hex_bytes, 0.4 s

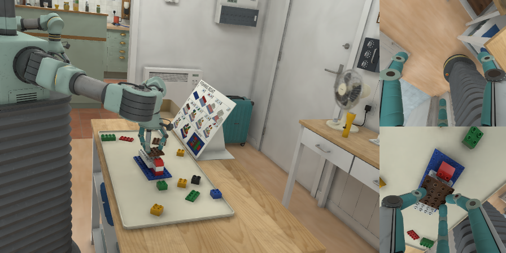R -94 549 1181, 1 100 0, -90 1 -44, 34, tips 0 -45 146, 13 8 146, -12 8 146. L -667 418 1756, 0 100 0, 100 0 7, 142, tips 0 82 147, 71 -41 147, -71 -41 147. Base. Camera 648, 4 35 94, 99 -12 0

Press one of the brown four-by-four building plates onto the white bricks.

80A7F288C7E380D800DE7800800800800800800800800800800800800800800800000800800800800800800800800800800800800
